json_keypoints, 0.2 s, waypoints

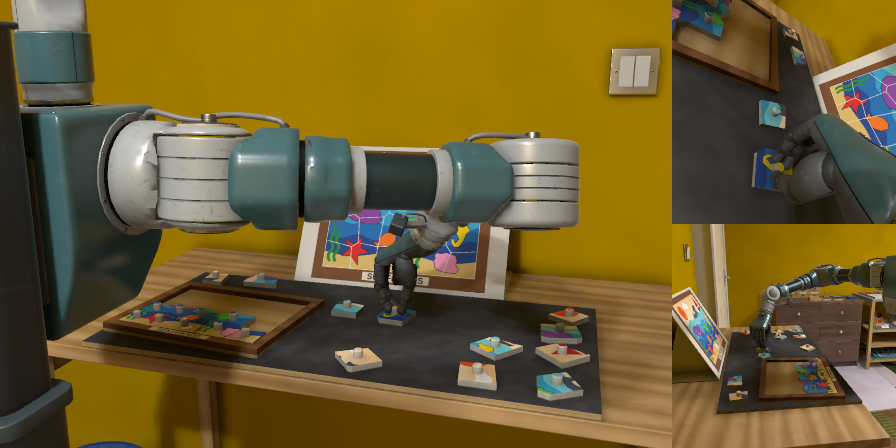R 528 -252 34, 0 -1 -100, 50 87 -1, 7, tips 15 34 124, 23 56 125, 6 56 125, -10 40 63, -21 39 57. Base. Camera -539 -505 432, 92 31 -23, 31 -95 -2
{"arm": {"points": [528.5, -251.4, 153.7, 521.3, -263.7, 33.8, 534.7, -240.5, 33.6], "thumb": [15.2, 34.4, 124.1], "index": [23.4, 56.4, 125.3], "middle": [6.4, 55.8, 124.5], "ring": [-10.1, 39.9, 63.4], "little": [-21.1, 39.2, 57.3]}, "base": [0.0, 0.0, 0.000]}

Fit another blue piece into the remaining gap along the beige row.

{"arm": {"points": [522.0, -240.3, 178.8, 516.6, -249.6, 58.9, 526.5, -232.3, 58.8], "thumb": [16.2, 42.0, 121.6], "index": [22.4, 51.8, 123.8], "middle": [6.3, 53.3, 123.5], "ring": [-10.0, 39.8, 59.2], "little": [-20.0, 40.4, 54.3]}, "base": [0.1, 0.5, -0.001]}
